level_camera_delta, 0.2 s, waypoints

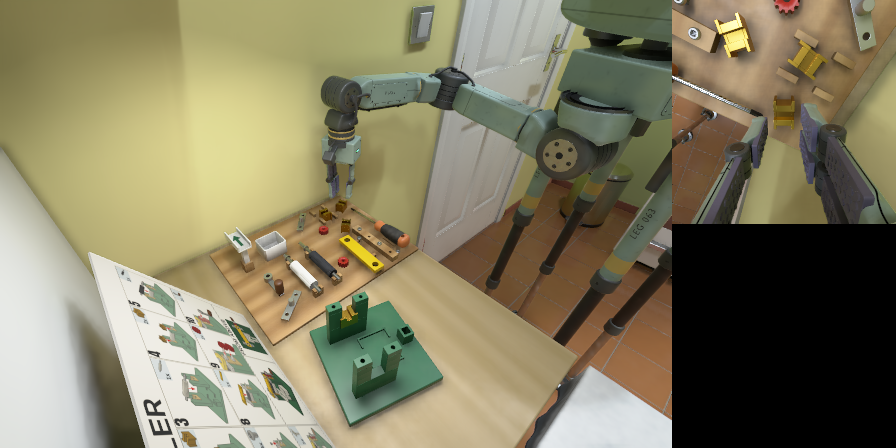R 9 460 727, 0 100 0, -91 0 41, 30. Base. Camera 532, -1 62 78, 100 1 0

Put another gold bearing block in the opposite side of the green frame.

R500513500 B500500500
